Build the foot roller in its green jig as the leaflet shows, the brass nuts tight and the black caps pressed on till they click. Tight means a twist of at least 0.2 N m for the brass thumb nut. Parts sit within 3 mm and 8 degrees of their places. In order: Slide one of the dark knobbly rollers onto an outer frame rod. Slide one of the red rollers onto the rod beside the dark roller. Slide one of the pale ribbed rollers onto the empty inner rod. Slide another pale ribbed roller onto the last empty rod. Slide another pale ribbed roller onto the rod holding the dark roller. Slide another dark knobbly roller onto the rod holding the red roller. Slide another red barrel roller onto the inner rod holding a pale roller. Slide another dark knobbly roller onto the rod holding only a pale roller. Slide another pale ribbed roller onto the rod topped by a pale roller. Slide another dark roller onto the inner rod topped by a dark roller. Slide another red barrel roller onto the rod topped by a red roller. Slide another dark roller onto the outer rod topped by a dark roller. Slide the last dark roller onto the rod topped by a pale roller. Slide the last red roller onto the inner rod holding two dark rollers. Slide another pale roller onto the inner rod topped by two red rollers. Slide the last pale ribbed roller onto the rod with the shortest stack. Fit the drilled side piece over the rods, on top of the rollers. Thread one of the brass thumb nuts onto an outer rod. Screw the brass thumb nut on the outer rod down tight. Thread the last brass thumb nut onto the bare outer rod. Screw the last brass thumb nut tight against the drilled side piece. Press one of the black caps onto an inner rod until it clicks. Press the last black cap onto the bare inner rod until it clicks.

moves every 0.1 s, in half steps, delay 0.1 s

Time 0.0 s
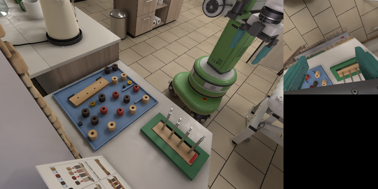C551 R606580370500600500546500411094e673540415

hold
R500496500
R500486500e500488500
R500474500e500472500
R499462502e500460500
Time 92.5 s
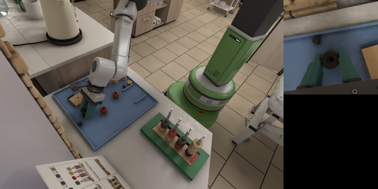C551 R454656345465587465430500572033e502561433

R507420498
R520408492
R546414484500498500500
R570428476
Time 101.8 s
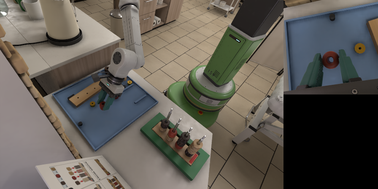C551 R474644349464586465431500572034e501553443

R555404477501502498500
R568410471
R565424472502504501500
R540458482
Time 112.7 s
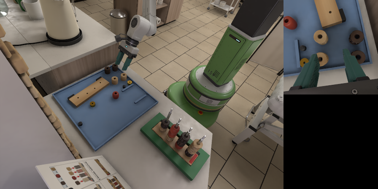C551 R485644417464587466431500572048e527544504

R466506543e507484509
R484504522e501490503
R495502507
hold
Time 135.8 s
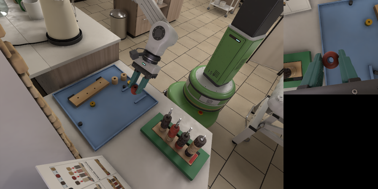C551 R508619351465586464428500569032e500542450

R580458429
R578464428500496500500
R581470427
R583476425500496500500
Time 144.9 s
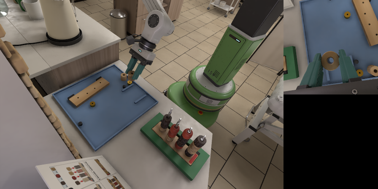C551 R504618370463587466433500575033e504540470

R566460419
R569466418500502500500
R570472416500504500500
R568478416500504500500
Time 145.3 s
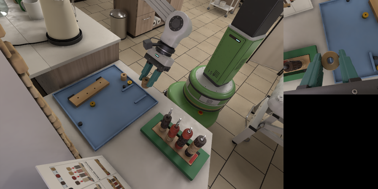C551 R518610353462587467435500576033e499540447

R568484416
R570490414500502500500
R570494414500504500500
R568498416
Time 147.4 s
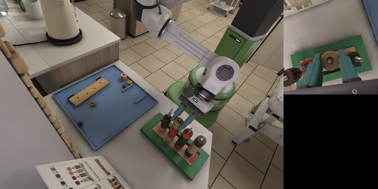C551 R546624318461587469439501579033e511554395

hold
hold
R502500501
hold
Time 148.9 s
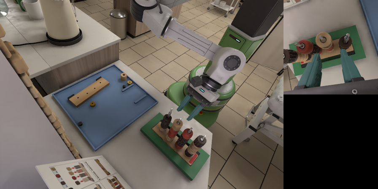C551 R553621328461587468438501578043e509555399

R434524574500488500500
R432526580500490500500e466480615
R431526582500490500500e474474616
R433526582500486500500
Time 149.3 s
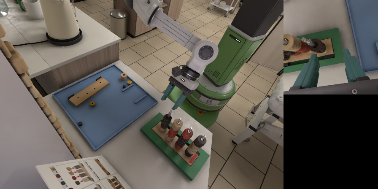C551 R540626343464587466432500573048e502552420

R435526583500484500500
R437526584500484500500
R437526584500484500500
R438526586500486500500
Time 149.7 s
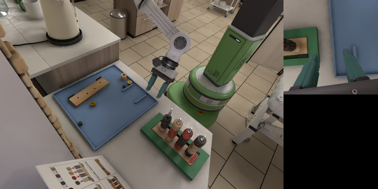C551 R526631360467586462424500565048e500546446

R438528586500486500500e531490623
R438528586500486500500e540496622
R439526584500488500500e550508617
R439526584500488500500e556510611
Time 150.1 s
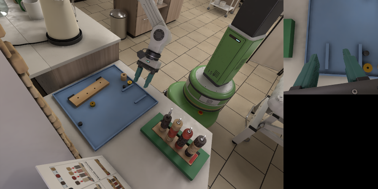C551 R513637379472587459418500557048e505543471

R439528584500486500500e558510599
R439526583500486500500e548494574
R443522578500488500500e532480547
R455518563500490500500e520480528
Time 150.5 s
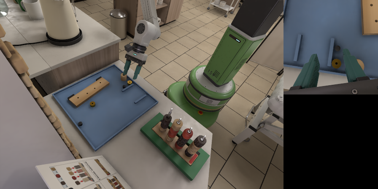C551 R500643396476586456413500549048e517544492

R470514544500494500500e511484517
R483506524e504492506
hold
hold
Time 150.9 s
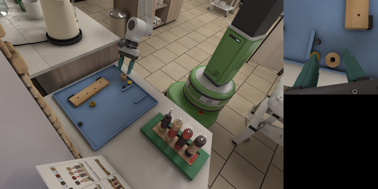C551 R492646407478586455410500544048e520540496

hold
hold
R501520498
R501542498500498500500
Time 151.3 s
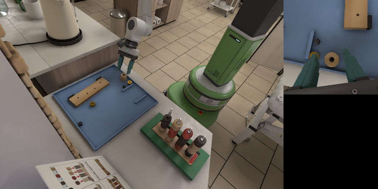C551 R492647406478587455410500545048e520542496

R502550501
R502544501e510548501
R502526501e509534503
R500510500
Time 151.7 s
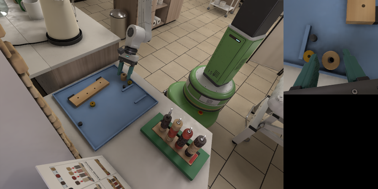C551 R493656406478587455410500544048e520549495

hold
R500498500500500500475
hold
hold
hold
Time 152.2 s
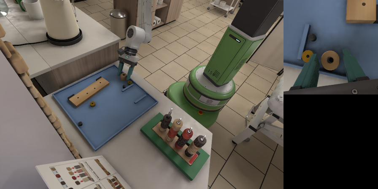C551 R493656407478587455410500544044e521551496

hold
hold
hold
hold
R500474500
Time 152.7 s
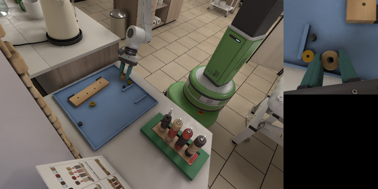C551 R493656406478587455410500544032e521551496

R501446498
R504418495
R510404484
R520402467500504500500e489422490
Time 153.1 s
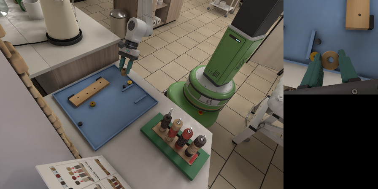C551 R494641405478586455410500544032e519536496

R531408447500508500500e486444480
R538416435500510500500e478456467
R542420428500510500500e471460456
R545428425500508500500e468470446
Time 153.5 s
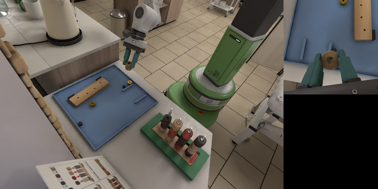C551 R500625394476587456413500549032e516527492

R549434422500508500500e464478439
R551444416500510500500
R555454411500510500500
R556466407500512500500e454464365
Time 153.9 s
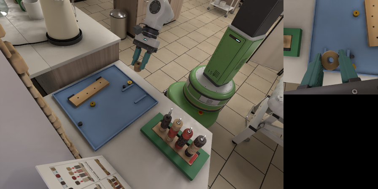C551 R510612377473587458416500555032e509523478

R557476405500514500500e460452342
R557484404500514500500e471480346
R559492404500512500500
R559500404500512500500
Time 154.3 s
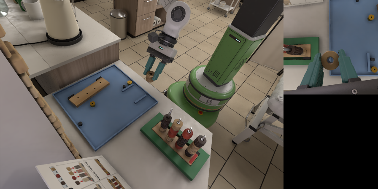C551 R524607355469587461423500563032e500518441

R559502404500512500500
R558502406500512500500
R555500411499512502500
R544500429500508500500
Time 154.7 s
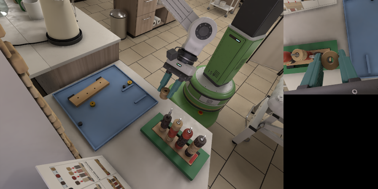C551 R536608335465587464429500570032e502524413

R531500449500506500500e521504433
R516500474
hold
hold
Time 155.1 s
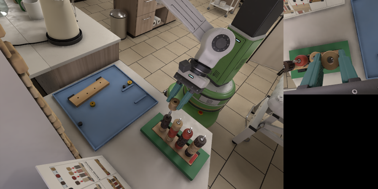C551 R540608328464587465431500572032e505524404

hold
hold
R499516502
R499532502
R502540501
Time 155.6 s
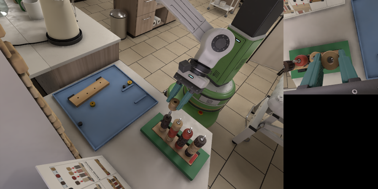C551 R540610328464587465430500572032e505527404

R502542501
R500546500
R500548500
R500542500
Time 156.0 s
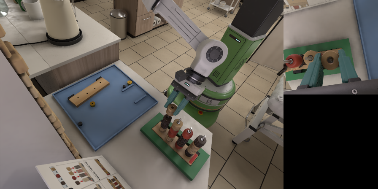C551 R540618328464587465430500572032e505533403

R500534500500500500510
R500520500500500500506
hold
hold
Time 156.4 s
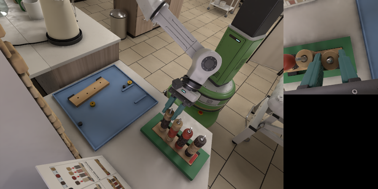C551 R540626328464587465430500572032e505539402

hold
hold
hold
hold
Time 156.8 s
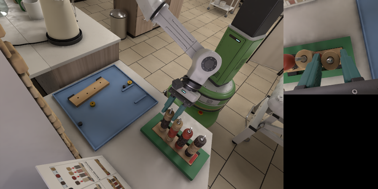C551 R540626328464587465430500572038e505539402

R500476500
R499452502
R497430503
R489420507500500500536e495428520
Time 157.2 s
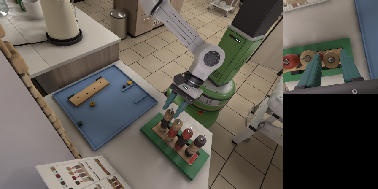C551 R540619328464587465430500572038e505535403

R471432517503500497500e490432541
R450456529506498494500e487446561
R429482541509498493500e483460579
R417498549510498491500e484468588
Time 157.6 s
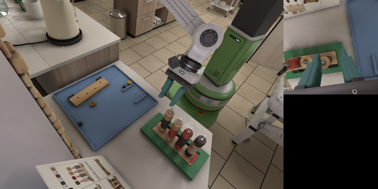C551 R532607332467588467430500571039e503522411

R409514555508498490500e488478589
R409522555508496490500e493484580
R411530554512496489500
R414536550515496488500
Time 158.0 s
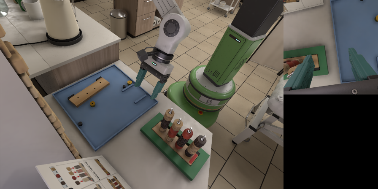C551 R513610344474593473428500570074e500517429

R417544549512496489500
R417548549510496491500
R416548551510496491500
R417548549512498489500
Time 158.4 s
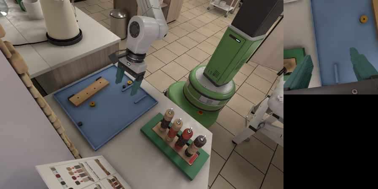C551 R495620354482596481426500567074e500517437

R417548549512498491500e495530513
R417548549512496491500e494544517
R418548552512496491500e495544513
R420546548512496491500
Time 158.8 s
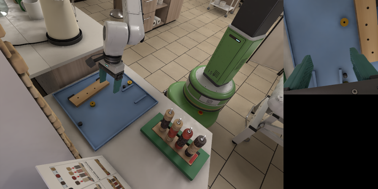C551 R478630365490599488425500566074e499523441

R417546549512496491500
R420546548510496491500
R427544544510498491500
R438542538509498493500
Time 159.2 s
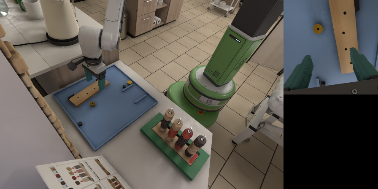C551 R459642376499600497423501564074e498536439

R460540524508498496500e503556484
R478538514e505550493
R492524504
R497508501
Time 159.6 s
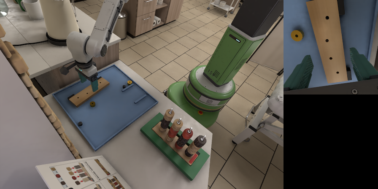C551 R453649380501600500423501563074e499545437

hold
hold
R500522500
R501542498
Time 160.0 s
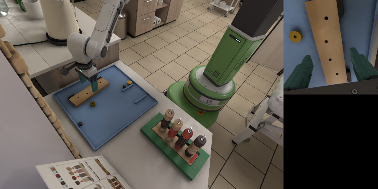C551 R453650380500600500423500563074e499546437

R503552499
R500544500
R500526500
R500508500
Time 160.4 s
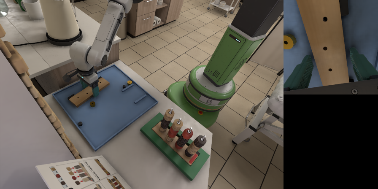C551 R453660380500600500423500563074e501554434

hold
R500500500500500500473
Re499494496
hold
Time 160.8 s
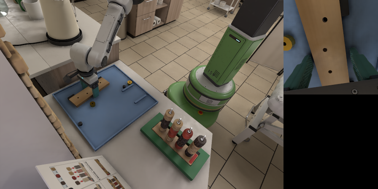C551 R453660380500600500423500563074e501555434

hold
hold
hold
hold
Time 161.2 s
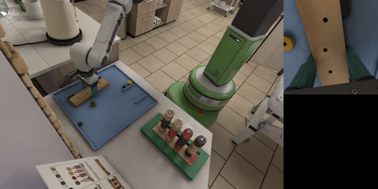C551 R453660380500600500422500563058e501554433

hold
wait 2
R502474501
R502448501500504500500
R500418500500516500500e490436522
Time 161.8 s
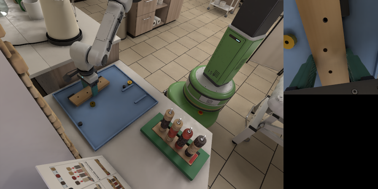C551 R453655380500600500423500564057e500550436

R506406496500528500500
R517406489500530500500
R530418481500530500500
R544428471501534498500
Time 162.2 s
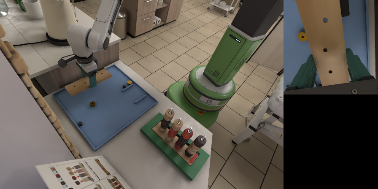C551 R455639378500600500436500577057e499539439

R556432462501536498500e501438492
R568436456500538500500e503434486
R577436449500538500500e506436483
R584440447500536500500e506446477
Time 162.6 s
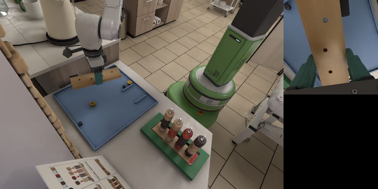C551 R468625370499600500459500591057e499526439

R585448445501534498500e507454473
R582458446501534498500e507464467
R580468448500534500500e508470465
R577476449498536499500e508476460
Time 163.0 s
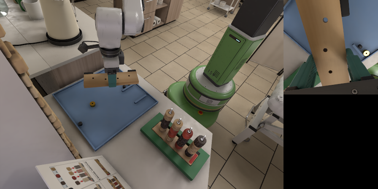C551 R488614357499600500486500599057e501514432

R579484449498538499500e507484456
R584490447500538500500e509486450
R590496443500538500500e511492438
R593498440501538498500e514498431
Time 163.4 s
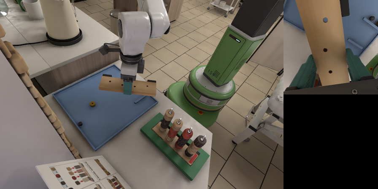C551 R505612346499600500514500599057e503511421

R596498438501538498500e516500429
R597500436500538500500e521498427
R597500436500538500500e525502424
R596500438500540500500e527508425
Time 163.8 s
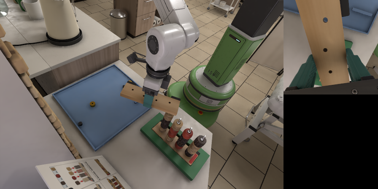C551 R526612332500600500541500591057e507511405

R596500438498540499500e531508424
R596500438498538499500e538506422
R590500443500534500500
R571498455500528500500
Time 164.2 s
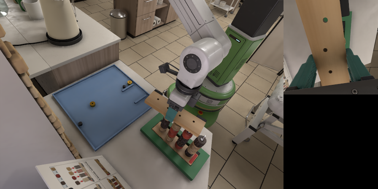C551 R545612319500600500565500576057e515513389

R549498469500520500500
R527498484498512499500
hold
R500498500500500500500
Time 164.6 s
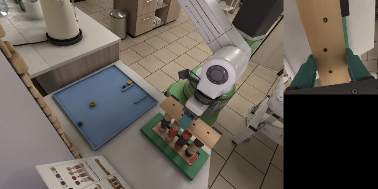C551 R552612315500600500572500569057e518515384

hold
hold
R500502500
R500506500
